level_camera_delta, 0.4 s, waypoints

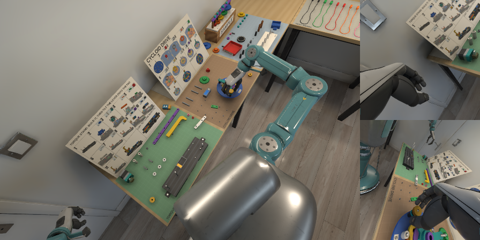R 170 823 605, 0 100 0, -91 0 -42, 31, tips 15 24 124, 24 69 126, 7 70 126. L -496 773 2, 0 100 -1, 63 -1 -78, 16, tips 15 -31 125, 24 -63 126, 7 -63 126. Base. Camera 916, -11 87 47, 99 13 0

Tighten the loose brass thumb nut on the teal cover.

R499501499501401500501t500500500i500500500m500500500 L500500500t500501500i500500500m500500500 B500501500
